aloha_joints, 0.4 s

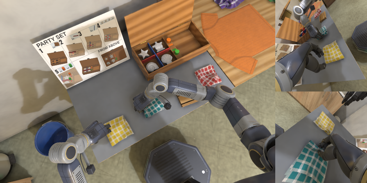R joints 11 60 -65 70 76 -76 -45, 487 57 17, 0 -7 -100, -7 100 -7, 0, tips 16 42 122, 24 55 124, 6 55 124, -10 43 56, -22 42 51. L joints 69 66 -58 94 94 -98 -59, 441 300 138, 10 6 -99, -21 98 3, 29, tips 14 -25 124, 24 -69 125, 7 -69 125, -10 -40 66, -21 -39 59. Torso joints 483. Base. Camera 303 173 946, 29 -14 -95, -47 -88 -1
[1.197, 1.153, -1.018, 1.635, 1.644, -1.717, -1.023, 0.30, 0.014, -0.025, 0.124, 0.024, -0.069, 0.125, 0.007, -0.069, 0.125, -0.010, -0.040, 0.066, -0.021, -0.039, 0.059, 0.186, 1.055, -1.139, 1.230, 1.332, -1.332, -0.784, 0.00, 0.016, 0.042, 0.122, 0.024, 0.055, 0.124, 0.006, 0.055, 0.124, -0.010, 0.043, 0.056, -0.022, 0.042, 0.051, 0.483, 0.000, 0.000, 0.000]

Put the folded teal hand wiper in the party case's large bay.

[1.197, 1.154, -1.018, 1.635, 1.644, -1.717, -1.022, 0.30, 0.015, -0.025, 0.124, 0.024, -0.069, 0.125, 0.007, -0.068, 0.125, -0.010, -0.040, 0.066, -0.021, -0.039, 0.059, 0.207, 1.084, -1.108, 1.264, 1.355, -1.378, -0.767, 0.00, 0.016, 0.050, 0.119, 0.023, 0.051, 0.122, 0.005, 0.052, 0.123, -0.010, 0.043, 0.056, -0.021, 0.042, 0.051, 0.483, 0.000, 0.000, 0.000]
